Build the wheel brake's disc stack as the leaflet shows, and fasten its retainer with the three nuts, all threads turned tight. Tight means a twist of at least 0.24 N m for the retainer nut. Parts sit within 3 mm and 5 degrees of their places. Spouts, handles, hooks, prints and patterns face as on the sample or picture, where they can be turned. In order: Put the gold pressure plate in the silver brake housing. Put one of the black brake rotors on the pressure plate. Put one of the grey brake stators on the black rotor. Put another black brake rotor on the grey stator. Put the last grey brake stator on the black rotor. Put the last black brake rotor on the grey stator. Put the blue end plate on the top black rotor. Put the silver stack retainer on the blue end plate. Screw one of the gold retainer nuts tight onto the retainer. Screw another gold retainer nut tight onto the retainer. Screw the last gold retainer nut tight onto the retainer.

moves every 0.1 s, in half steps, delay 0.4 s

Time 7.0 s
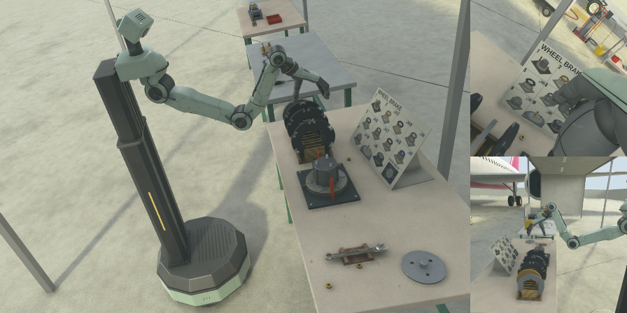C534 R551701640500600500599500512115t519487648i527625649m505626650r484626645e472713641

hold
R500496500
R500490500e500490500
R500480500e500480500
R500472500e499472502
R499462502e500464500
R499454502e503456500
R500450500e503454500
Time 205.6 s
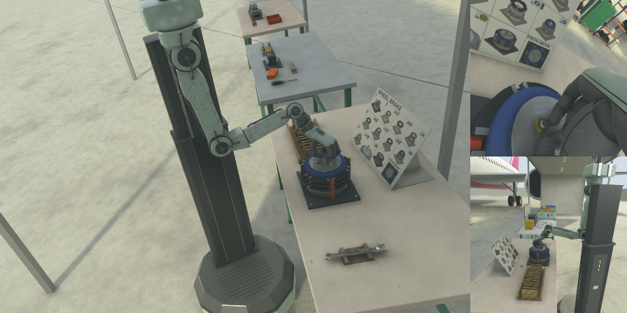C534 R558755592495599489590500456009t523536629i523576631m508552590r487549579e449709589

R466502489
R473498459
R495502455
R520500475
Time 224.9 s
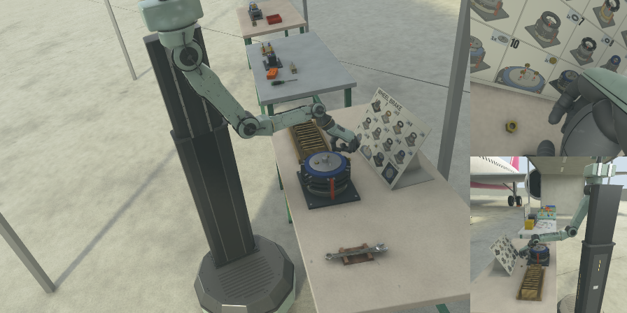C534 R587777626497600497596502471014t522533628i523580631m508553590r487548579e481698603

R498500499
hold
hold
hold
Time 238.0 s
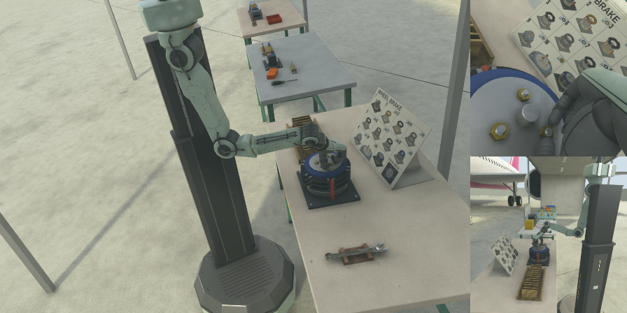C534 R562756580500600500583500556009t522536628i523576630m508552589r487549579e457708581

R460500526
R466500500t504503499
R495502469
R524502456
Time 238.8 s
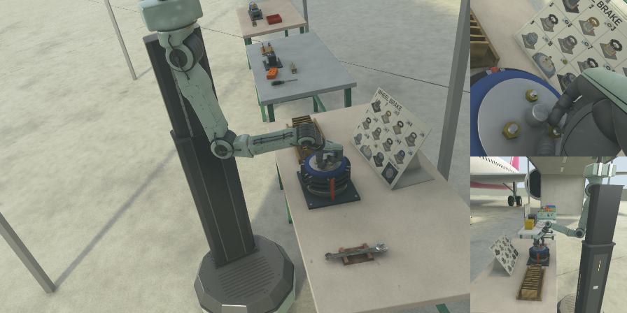C534 R560755579500600500583500556009t523537629i523578631m508552589r487549579e456708581

R462498527
R467500499t505503499
R494502467
R522502455t501501500
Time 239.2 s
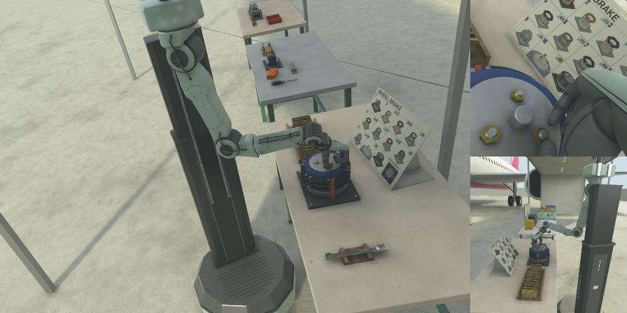C534 R562756582500600500583501556011t518534629i524576630m508552589r487549579e456708581

R537502472
R533502506
R507498535
R478498545
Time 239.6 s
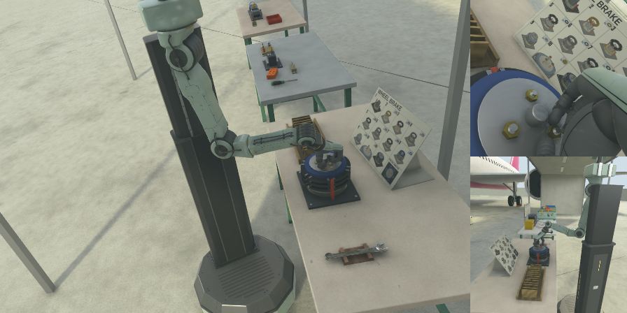C534 R560755579500600500583500556010t523537629i523579631m508552589r487549579e455708581

R462500527
R465500497
R494500467
R524502456
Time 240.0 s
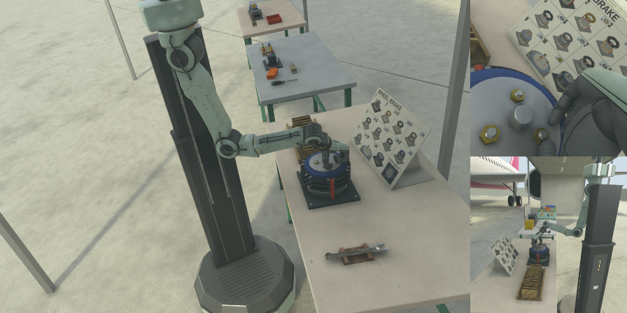C534 R563756581500600499583501556011t519534630i523576630m508552589r487549579e459707581

R537502472
R533500506
R506498536
R477498547
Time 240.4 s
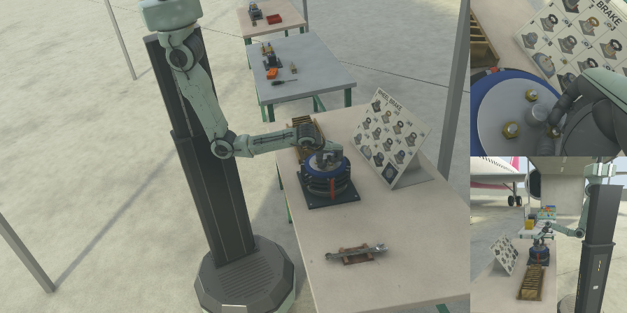C534 R560755579500600500583500556010t523536629i523578631m508552589r487549579e456708581

R460500526
R466502496
R494502467
R523502457
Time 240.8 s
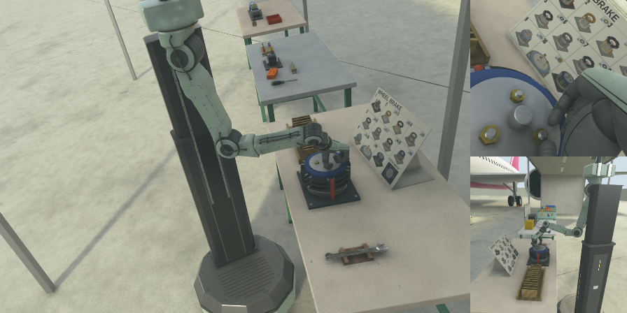C534 R562755582500600500583501556011t519534630i523576630m508552589r487549579e456708581

R538502473
R534500504
R506498533
R479498544500498500500
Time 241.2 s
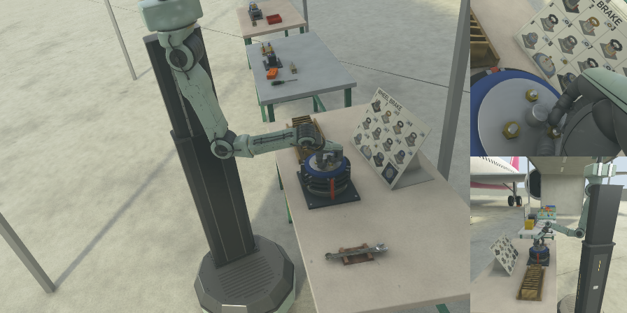C534 R560755579500600500583500556010t523536629i523579631m508552589r487549579e455708581

R475500522501488498500
R482500497502478501500t509502499
R493500493500474500500t508502499
R502500494500476500500t502501499
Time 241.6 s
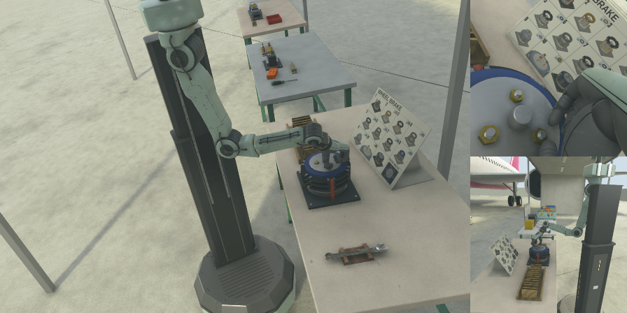C534 R563755581500600499583500556010t513535629i523576630m508552589r487549579e457708581

R502500497500486500500t500499500
Rt499500500
hold
Rt499500500
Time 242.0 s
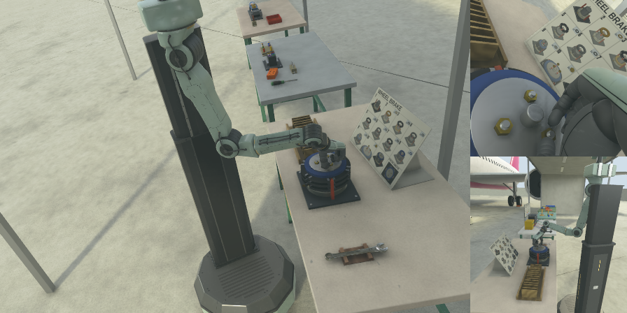C534 R561755581500600500571500570008t524537628i523576630m508552589r487549579e460707580

hold
hold
R501502498500506500500t500499500i500501500
R498500499500512500500
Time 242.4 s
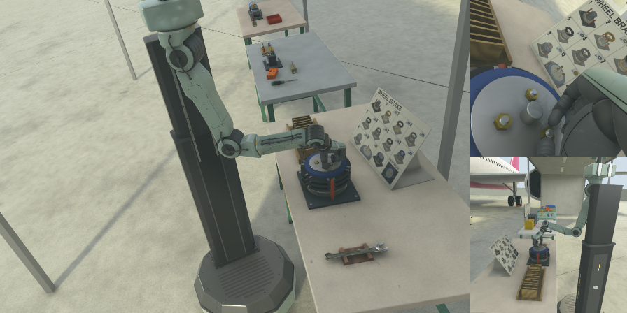C534 R561755581500600500570500572009t523536628i523576630m508552589r487549579e461707579

R497500500500516500500
R499500502500516500500
R500500500
hold
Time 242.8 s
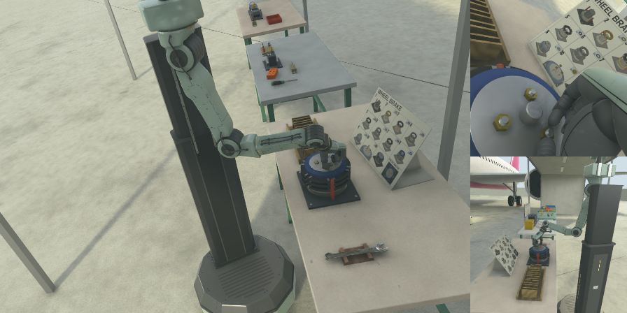C534 R561755581500600500573500568009t522536628i523577630m508552589r487549579e460707580

hold
hold
Rt500501500i500498500
R500500503t500505500i500495500
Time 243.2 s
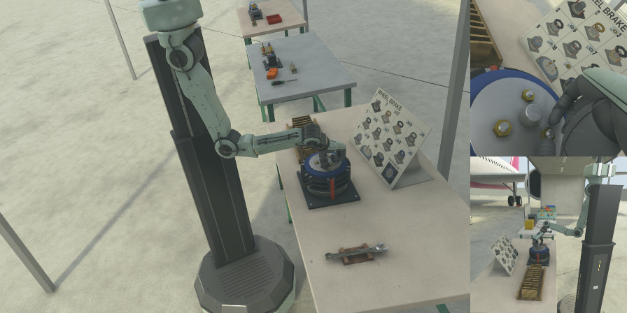C534 R561755581500600500578500563010t522536628i523577630m508552589r487549579e458707580

hold
Ri501495500
Rt500497500i501495500
Ri501495500
Rt500498500i500500499
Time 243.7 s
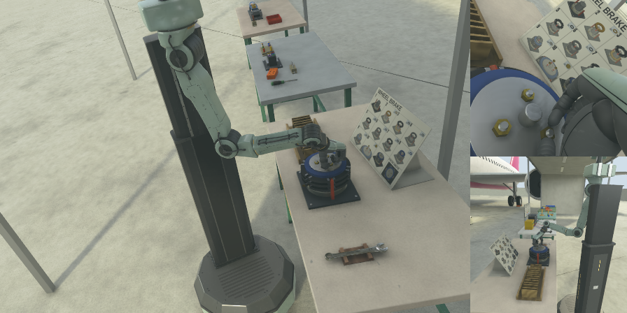C534 R561755581500600500578500563006t522538628i524574631m508552589r487549579e458707580

Rt500503499i500498498m500500499r500500499
Rt500505498i500497498m500500498r500500498
Rt500504499m500500497
R498500499500502500500r500500498
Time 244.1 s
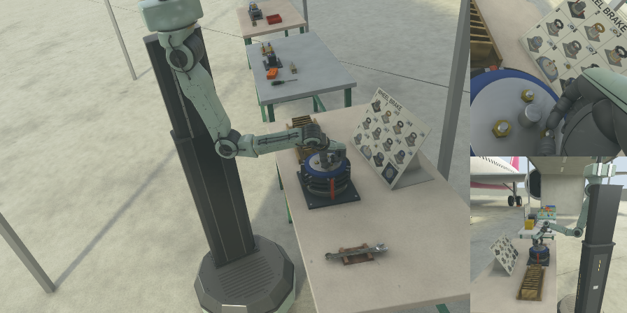C534 R561755581500600500578500563005t522536629i525570631m508552589r487549579e458707580

R498500499500510500500t501504499i501495498m500500498
R500500497500520500500r500500498
R500500497500524500500t501505498i501494497m500500498
R498500499500524500500t501506498i501493497
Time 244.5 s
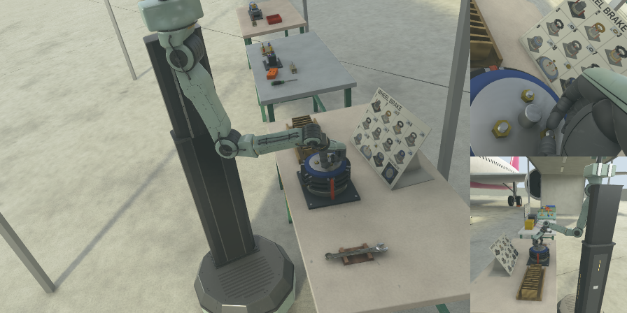C534 R561755581500600500578500563004t522538628i524570630m508552587r487549577e458707580

R498502499500520500500r500500499
R498502499500516500500t502507498i502492496m500500499
R500502497500512500500i502491495r500501499
R498502499500512500500t503508497m500500499r500501499
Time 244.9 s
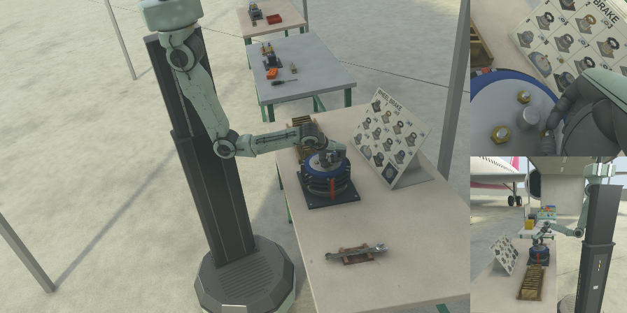C534 R561755581500600500586500551003t522539628i524570631m508552585r487549575e454708582

R498502499500512500500
R498502499500512500500t503509496i501489494m500501499r500500499
R498502499500512500500
R498502499500512500500t504510496i502488494m500500498r500500499
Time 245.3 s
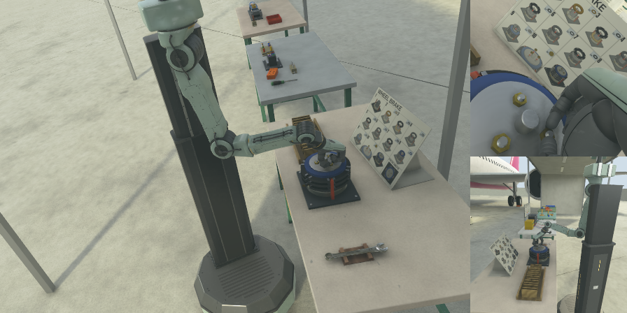C534 R561755581500600500591500541003t521539628i525570631m508552584r487549574e452709583

R500502497500512500500
R500502497500512500500t504512495i502487493r500500499
R498502499500512500500
R498502499500512500500t505513494i502486492m500501499r500500498
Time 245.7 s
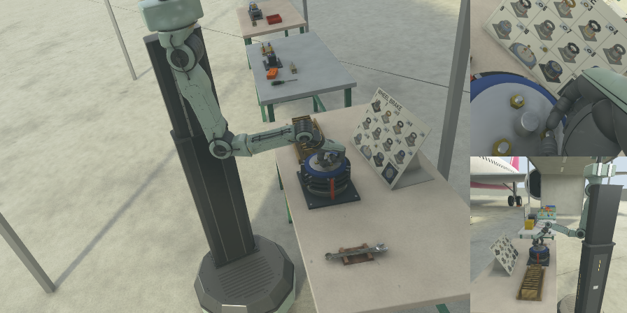C534 R561755581500600500594500533004t520538628i524570631m508553583r487550573e450709583

R498502496500512500500
R498502496500512500500t506514494r500501499
R498502499500512500500t504515493i501485491m500500499
R497502500500512500500
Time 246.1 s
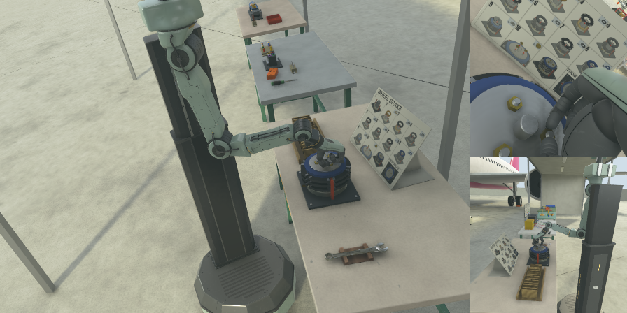C534 R561755581500600500597500525004t520538629i524570631m508552581r487550572e449709584

R498502499500514500500t505516492i501484490m500500499r500500499
R498502496500514500500
R498502499500512500500t507517492i503483489m500500499
R499502502500512500500t505517492i498483489r500501499
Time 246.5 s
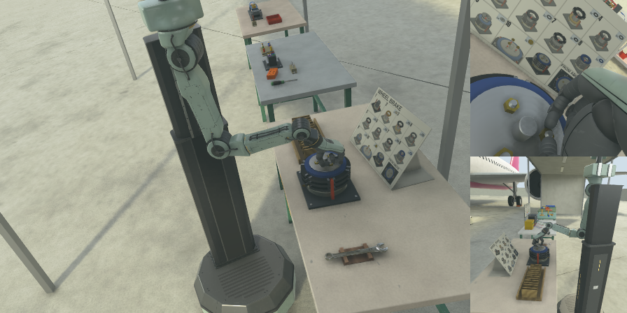C534 R561755581500600500599500517004t520538629i525570631m508553580r487550571e448709584

R499502502498510499500t506518491m500500499
R498502496498510499500
Rt507520491i503481488m500500499r500500499
hold
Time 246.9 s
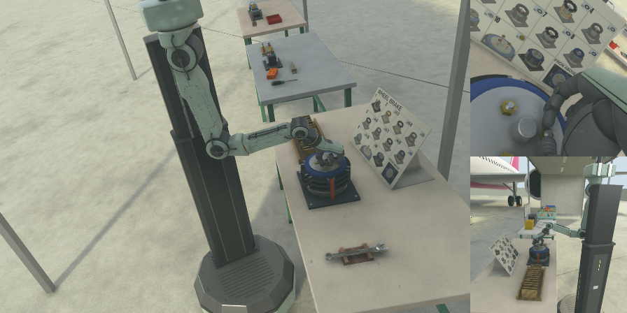C534 R561755581500600500600500508004t520539629i526570631m508553579r487550570e447709585

Rt508521490i503480487m500501498
hold
Rt506516492i502483490m500500499r500500499
Rt502506498i501494497m500499501r500500499
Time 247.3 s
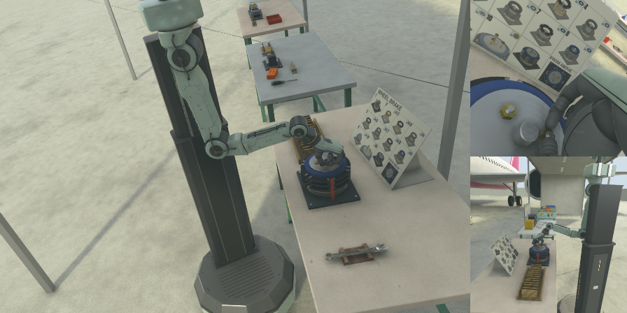C534 R561755581500600500600500503004t520539629i526570631m508553578r487551569e446709585

R498500499t499500500i499500500r500500501
R499496502t498499500i497502500r500500501
R498492499500500500500t499498500i499501500
R498482499500492500500t500497500i500502500
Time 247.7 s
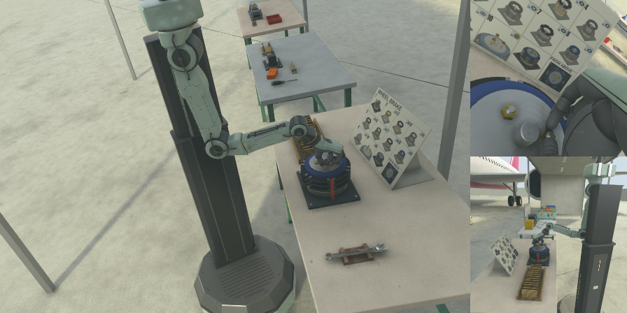C534 R561755580500600499600500503004t521539629i529569631m508554576r487551568e446709585

R497472498501486498500t500496500i499504500
R492456494502482494500t501494500i498508499m500499504r500499503
R481442492502480490500t502492501i498510499m500500507r500499506
R471428489503482485500t502490501i498511499m500499508r500498508
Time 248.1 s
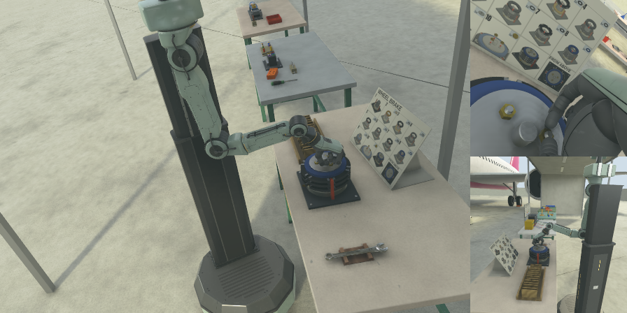C534 R560754580500600500600500503005t519538629i526572632m508553577r487551569e446709585

R466416486504484481500t501490502i498511500m499500507r500499506
R462412485502486477500t500492502i498509501m499500505r500499505
R460414484502488477500t500496501
R462430485499490477500t500499500i499502501m500500502
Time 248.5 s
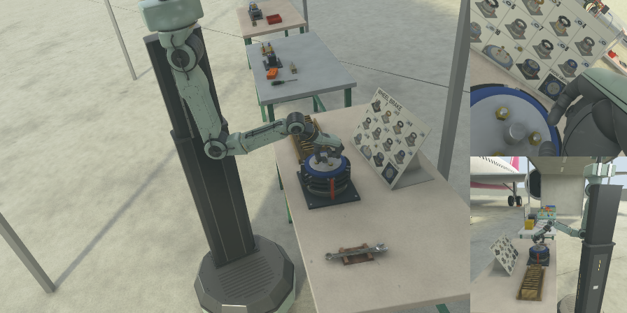C534 R558743579506600501598493517017t521530629i524581631m508552583r487550573e443710585

R466450486497490476500
R474472492498492482500
R485490494498494489500
R493498495499498494500
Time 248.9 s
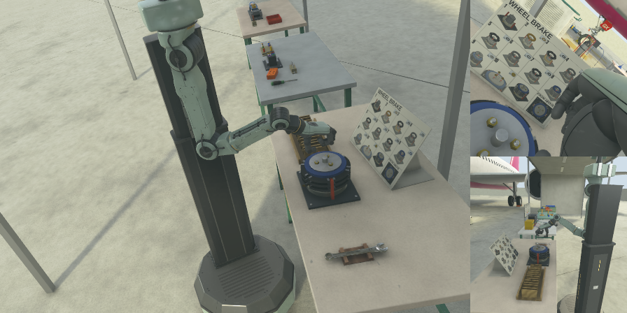C534 R550724576524597504593476527031t521522631i522591632m508552589r487549579e434710587

hold
R500502500500500500500
hold
hold
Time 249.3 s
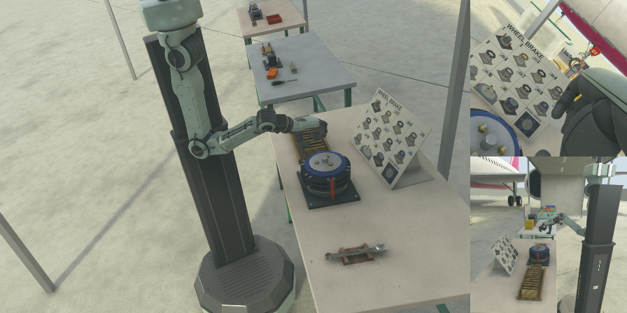C534 R545718574536593503588465532031t521522631i521591632m508552589r487549579e428709590

hold
hold
hold
hold
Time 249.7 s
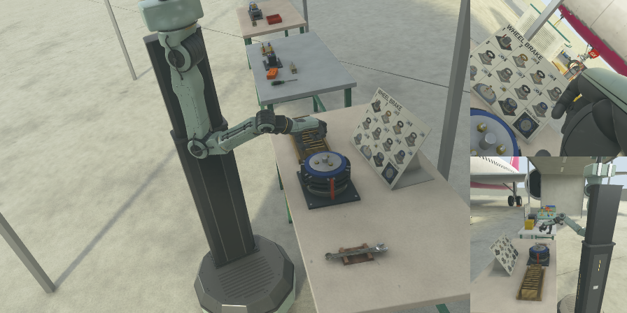C534 R545718574536593503588465532031t521522631i521591632m508552589r487549579e428709590

hold
hold
hold
hold
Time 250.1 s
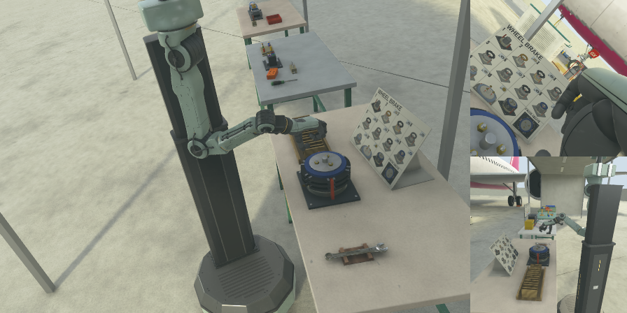C534 R545718574536593503588465532031t521522631i521591632m508552589r487549579e428709590

hold
hold
hold
hold
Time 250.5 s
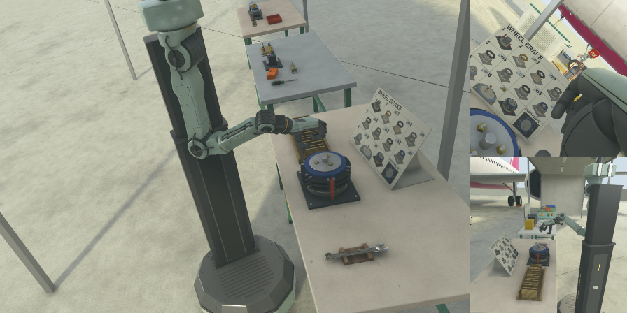C534 R545718574536593503588465532031t521522631i521591632m508552589r487549579e428709590

done
